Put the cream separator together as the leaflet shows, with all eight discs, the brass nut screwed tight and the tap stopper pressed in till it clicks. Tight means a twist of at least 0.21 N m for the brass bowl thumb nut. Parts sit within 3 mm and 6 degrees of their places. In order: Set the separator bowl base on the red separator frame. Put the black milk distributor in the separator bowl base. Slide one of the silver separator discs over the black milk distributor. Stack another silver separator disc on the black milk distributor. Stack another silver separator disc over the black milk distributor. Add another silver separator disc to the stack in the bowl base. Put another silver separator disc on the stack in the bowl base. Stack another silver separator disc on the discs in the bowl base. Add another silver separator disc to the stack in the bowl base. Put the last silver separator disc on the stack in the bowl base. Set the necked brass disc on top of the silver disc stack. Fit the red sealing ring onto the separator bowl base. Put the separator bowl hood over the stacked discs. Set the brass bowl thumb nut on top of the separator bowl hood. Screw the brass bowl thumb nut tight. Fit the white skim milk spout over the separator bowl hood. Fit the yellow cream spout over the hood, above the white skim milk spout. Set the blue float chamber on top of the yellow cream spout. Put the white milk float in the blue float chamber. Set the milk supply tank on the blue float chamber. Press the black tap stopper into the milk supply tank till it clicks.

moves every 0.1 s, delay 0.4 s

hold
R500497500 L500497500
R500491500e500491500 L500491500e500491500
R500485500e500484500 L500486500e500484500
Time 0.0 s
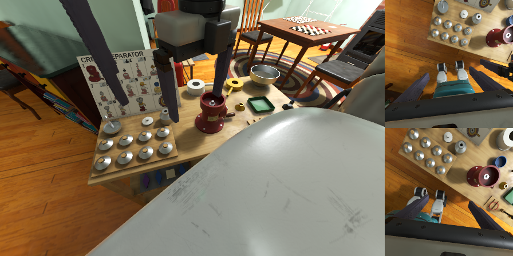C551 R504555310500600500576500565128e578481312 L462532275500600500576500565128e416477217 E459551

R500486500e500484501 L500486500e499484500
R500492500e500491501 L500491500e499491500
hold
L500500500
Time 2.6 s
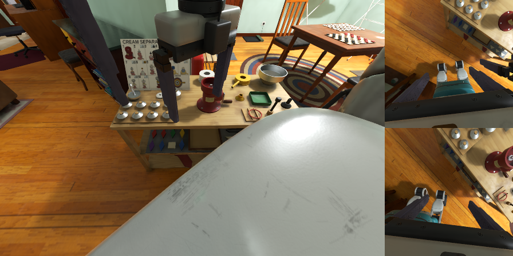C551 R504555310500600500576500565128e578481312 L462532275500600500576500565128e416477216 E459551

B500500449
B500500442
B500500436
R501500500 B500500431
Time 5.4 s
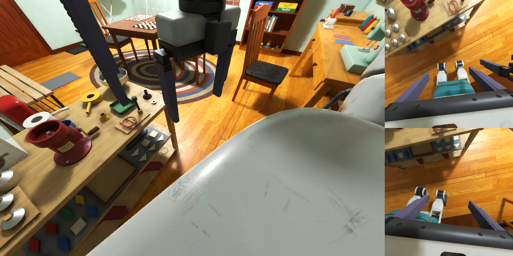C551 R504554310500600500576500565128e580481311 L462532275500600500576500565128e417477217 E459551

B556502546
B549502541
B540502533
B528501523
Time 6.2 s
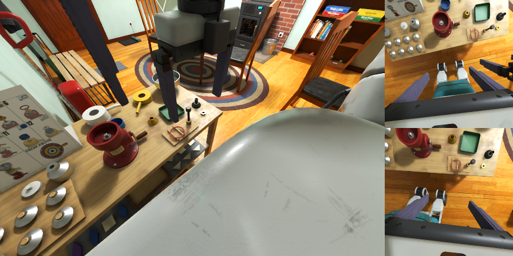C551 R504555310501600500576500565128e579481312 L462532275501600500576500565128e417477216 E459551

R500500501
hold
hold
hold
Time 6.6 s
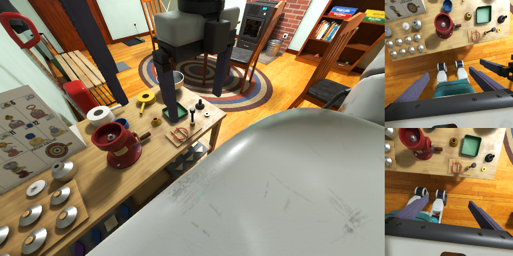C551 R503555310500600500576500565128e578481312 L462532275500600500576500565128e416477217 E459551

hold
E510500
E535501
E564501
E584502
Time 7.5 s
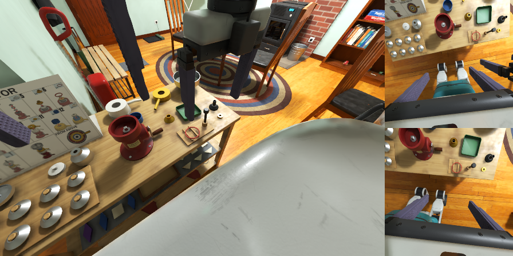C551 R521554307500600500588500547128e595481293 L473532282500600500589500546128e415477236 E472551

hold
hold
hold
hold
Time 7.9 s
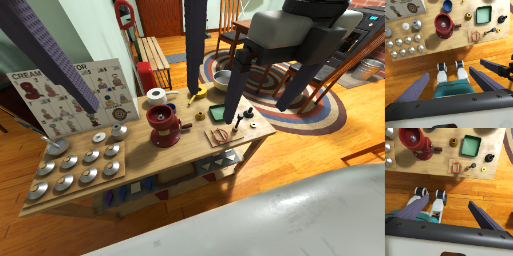C552 R537554301500600500596500527128e606481271 L484531287500600500596500526128e418477254 E484552

hold
B505500500
B518500499
B533500499
B542500499
B542500499
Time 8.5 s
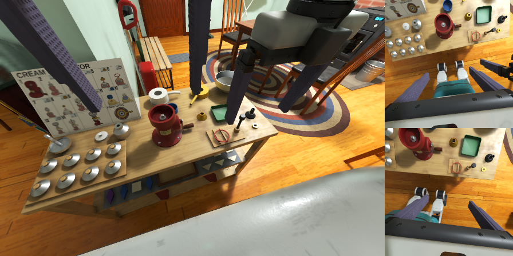C552 R537554301500600500596500526128e606481271 L485531287500600500597500526128e418477255 E485552

B532500499
B515500500
hold
hold
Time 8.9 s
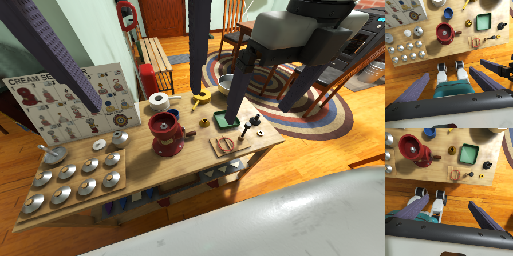C552 R537554301500600500596500526128e606481271 L485532287500600500597500526128e418477254 E485552

hold
hold
hold
hold
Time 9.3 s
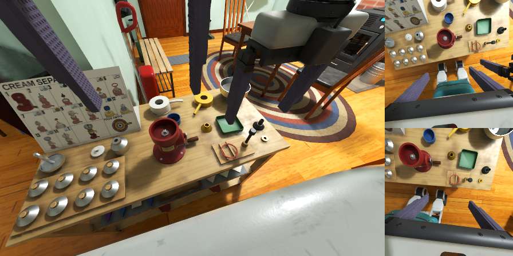C552 R537554301500600500596500526128e606481271 L485531287500600500597500526128e418477255 E485552

hold
R501500501500501500500
R503499502501502500500
R506497504501503501500
R509496506501505502500e508503492
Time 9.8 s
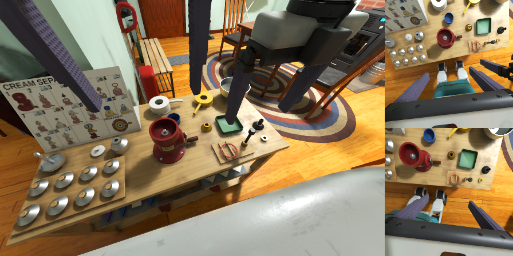C552 R537554301500600500596500526128e606481271 L485531287500600500597500526128e418477254 E485552

R511496507502506502500e509503489
R513495508502507502500e511505488
R516495509502509503500e513506487
R518495510502510504500e515508485
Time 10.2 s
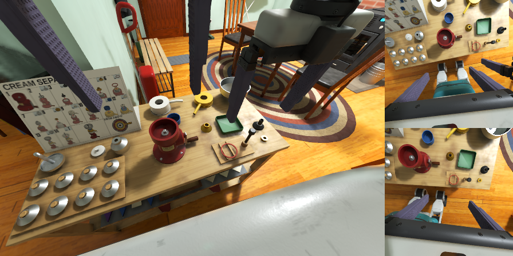C552 R539554302499600501597500524128e608482270 L485531287500600500597500526128e418477254 E485552

R520495509502510504500e516511485
R521495509502511504500e517514485
R522496508501512505500e517515484
R523498507501512506500e518518484
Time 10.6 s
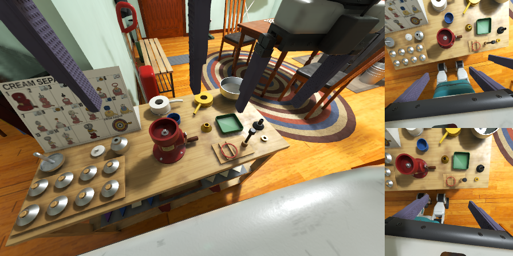C552 R545552305495600504599504512128e613484265 L485531287500600500597500526128e418477254 E485552

R522500507500511507500e518521486
R520503506499511507500e517524488
R518505505499511508500e515526490
R516506505499509508500e515528492
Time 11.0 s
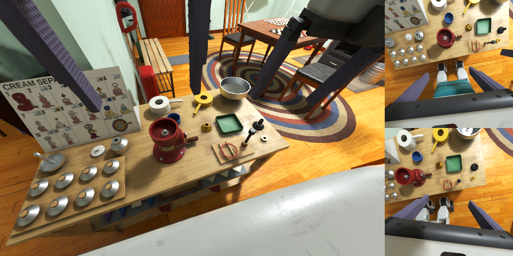C552 R555550310487599508599513493128e623493256 L485531287500600500597500526128e418477254 E485552

R513509505498508508500
R508512504497507508500e511531501
R504513504496505508500e509531504
R500514505496504508500e507531507
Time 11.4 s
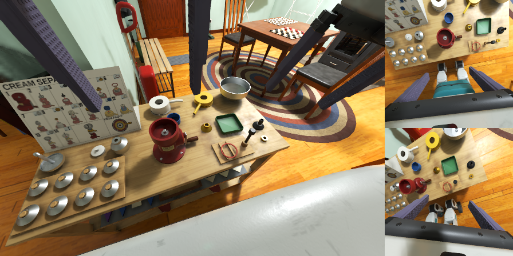C552 R563551312477597510595524478128e629502252 L484531287500600500597500526128e418477254 E485552

R495514505495502507500e505531513
R491514504495500505500e502528518
R487515504496499504500e499525521
R484513505496498503500e497523523
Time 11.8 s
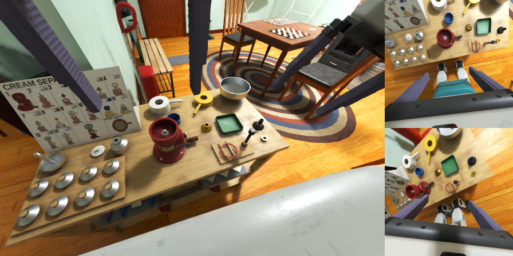C552 R567556314464593508587537467128e635520253 L484531287500600500597500526128e418477254 E485552

R483512505496497502500
R482511504497496500500e492516527
R481509504497495498500e490510528 Le500499500
R481507504498494496500e488504529
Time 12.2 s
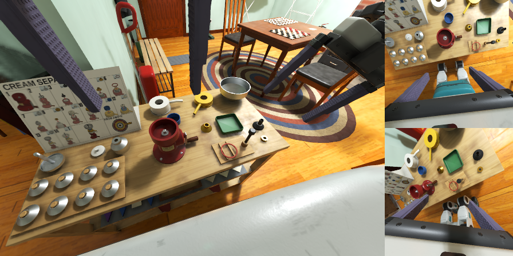C552 R562563316456590502583542464128e634531262 L485531287500600500597500526128e418477254 E485552

R480506505499494495500e486498530 Le499500500
R483506504499495494500e487494526 Le501501500
R487505504500495493500e486492522
R489503504501496492500e486489521
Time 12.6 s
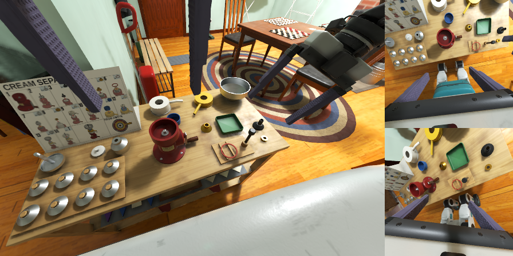C552 R555567318456590495585540466128e632536270 L485532287500600500597500526128e418477254 E485552

R491502505502497491500e487486518
R494501505503497491500e487486516
R497499505503498491500e488484513
R499499506503498491500e490484510
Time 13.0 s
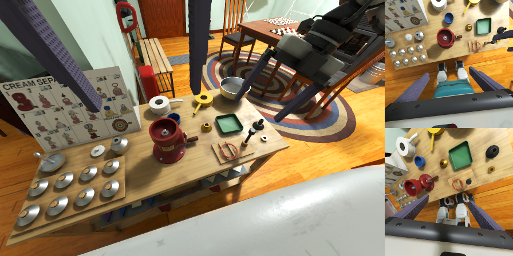C552 R548569320465593490591531474128e626534282 L485531287500600500597500526128e418477254 E485552

R500499506503499492500e489484509
R501498506503499492500e490484507
R502497505503500493500e491484505
R503497505503500494500e493486503
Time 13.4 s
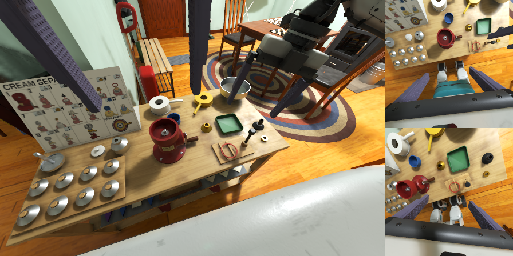C552 R545570322479598492596519479128e620527290 L485532287500600500597500526128e418477254 E485552

R503497505502500494500e494489503
R503498504502500495500e495491502
R502498502502500497500e496493501
R501499501501500498500e499496500
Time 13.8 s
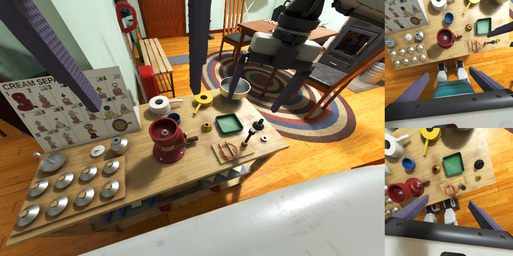C552 R546568325493600497598506480128e615518293 L485531287500600500597500526128e418477254 E485552

hold
R500500501
hold
hold
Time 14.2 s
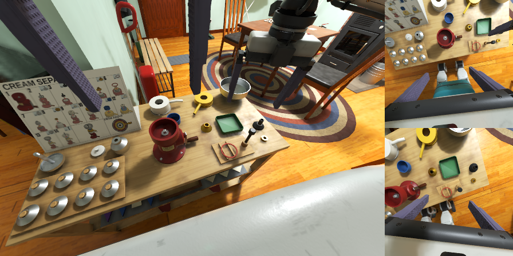C552 R547567326499600499598501481128e613516294 L485531287500600500597500526128e418477254 E485552

R507498505500500500460 L488499501500500500460
R516498511500501500460 L475499503500500500460
R523505517500501500460 L463504505500499500460
R529515521500502500500 L455510506e466513490
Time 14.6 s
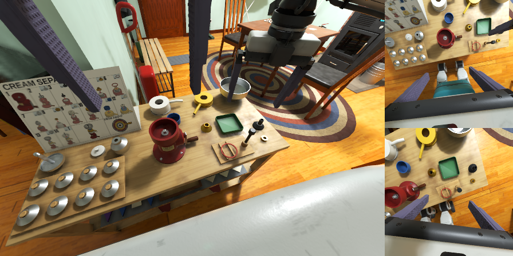C552 R547567327500600500598500481128e613515294 L485531287500600500597500526128e418477254 E485552

R533522524501503499460 L451515507500499500460e464515487
R533526524501503499460 L450517506500498500460e465517487
R532528523501503500473 L450518506499498501460e468519487
R531530523501503500500 L451519507499498501500e471520486
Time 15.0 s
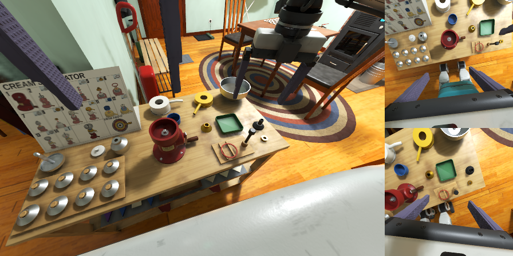C552 R555569332500600499598500479102e617519291 L472532289500600500596499527115e406481251 E485552

R530532522500503499500 L452519506500498501500e472521485
R529533521501503499500 L451519506500498501500e474521484
R527534520501503500500 L451521506500497501500e477521484
R525536519501503500500 L452521506500497501500e479522484
